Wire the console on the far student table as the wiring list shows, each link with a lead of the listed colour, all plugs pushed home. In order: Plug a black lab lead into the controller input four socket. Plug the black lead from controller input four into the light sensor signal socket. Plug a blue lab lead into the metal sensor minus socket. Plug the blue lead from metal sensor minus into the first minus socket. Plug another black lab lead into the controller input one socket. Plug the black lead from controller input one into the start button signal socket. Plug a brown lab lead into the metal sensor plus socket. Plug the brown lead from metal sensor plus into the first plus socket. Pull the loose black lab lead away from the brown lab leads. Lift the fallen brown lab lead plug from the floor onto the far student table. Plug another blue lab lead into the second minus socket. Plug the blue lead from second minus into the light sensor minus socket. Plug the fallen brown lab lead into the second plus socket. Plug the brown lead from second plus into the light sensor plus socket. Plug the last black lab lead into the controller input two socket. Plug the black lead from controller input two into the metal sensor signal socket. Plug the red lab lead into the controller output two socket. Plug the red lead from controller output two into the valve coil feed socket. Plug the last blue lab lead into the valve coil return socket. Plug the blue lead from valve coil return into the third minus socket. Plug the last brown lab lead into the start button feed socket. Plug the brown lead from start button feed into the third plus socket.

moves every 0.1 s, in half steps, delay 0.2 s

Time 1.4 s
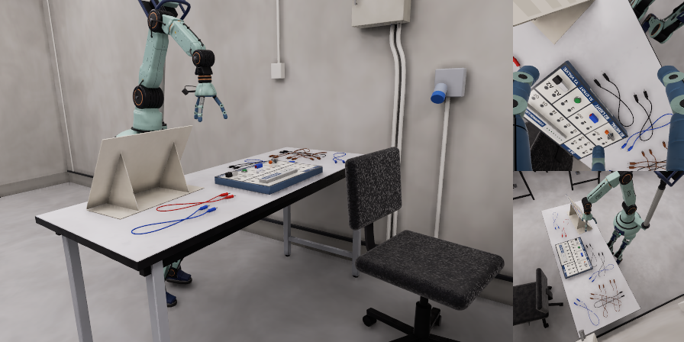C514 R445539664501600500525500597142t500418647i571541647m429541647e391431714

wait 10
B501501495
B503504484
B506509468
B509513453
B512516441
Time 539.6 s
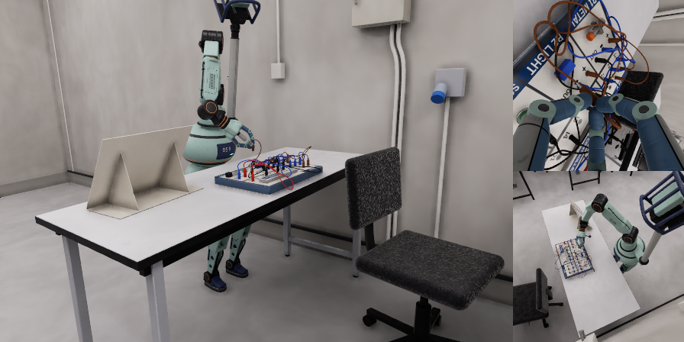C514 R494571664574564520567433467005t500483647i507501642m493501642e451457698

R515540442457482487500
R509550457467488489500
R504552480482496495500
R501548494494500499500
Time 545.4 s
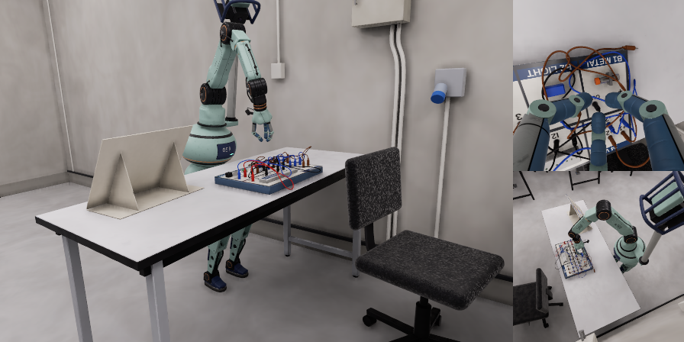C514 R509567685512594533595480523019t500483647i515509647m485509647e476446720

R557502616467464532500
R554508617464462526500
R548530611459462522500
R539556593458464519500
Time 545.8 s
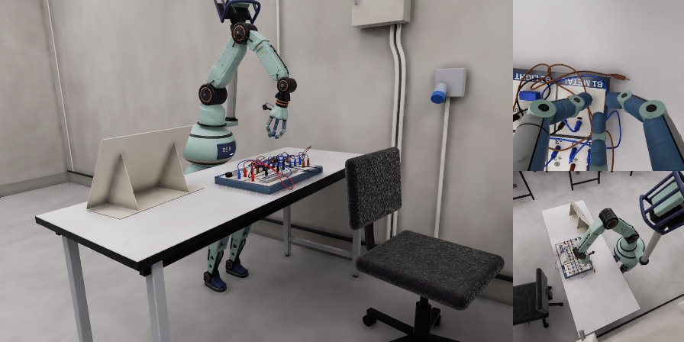C514 R521567710474595516587516546019t500483647i515509647m485509647e490445736

R521586559457472518500
R502602522460482515500
R493592501475492509500
R491570495490498502500
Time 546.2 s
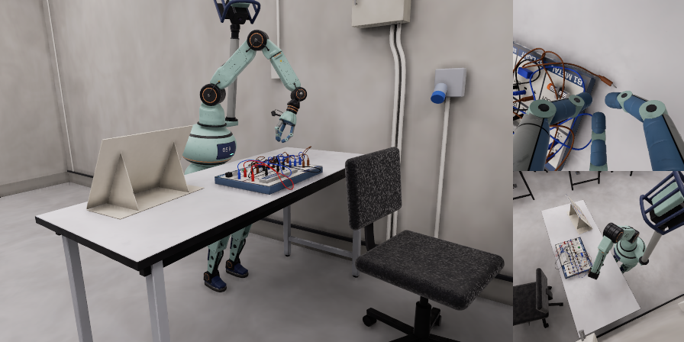C514 R530579731458586473565550557019t500483647i515509647m485509647e507454753

R494538495
hold
R500502500
R500500500
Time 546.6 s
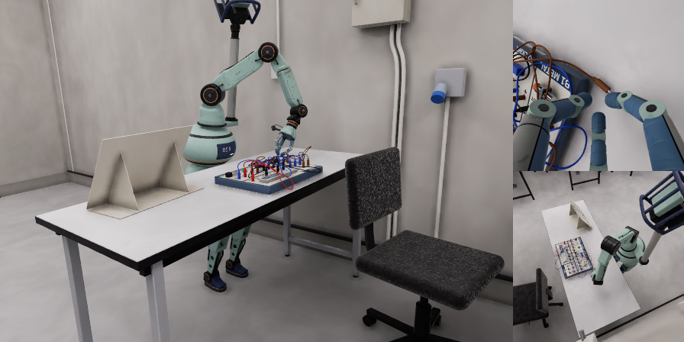C514 R529594731455581461561559553019t500483647i515509647m485509647e518466755

Rt500489500i505502500m495502500
Rt500482501
Rt500478502i504502500m496502500
Rt500476501
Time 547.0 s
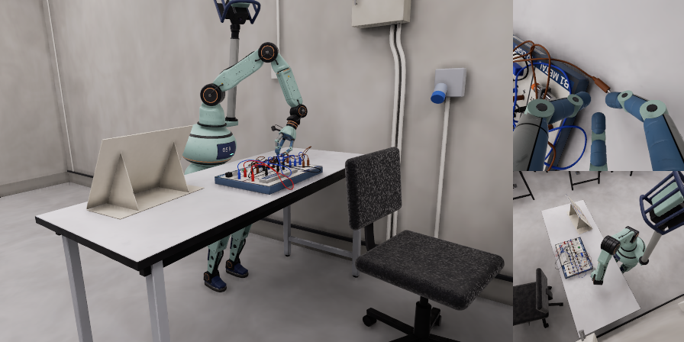C514 R529594731456581461561559553025t500478647i517510646m483510647e517466755

Rt500476499
Rt500480498
hold
hold
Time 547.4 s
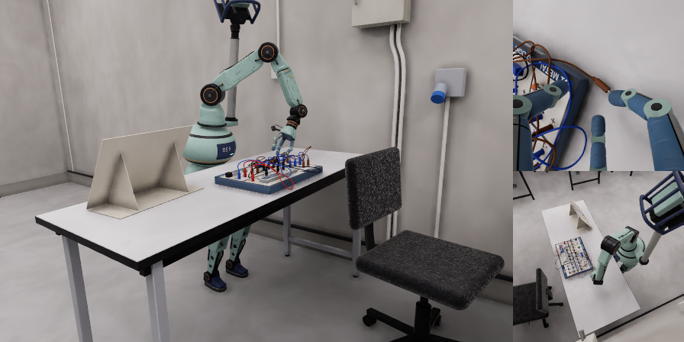C514 R529594731456581461561559553048t500448648i520511647m480511647e517466755

hold
hold
R473528479
R450554462
R459552470502500501500
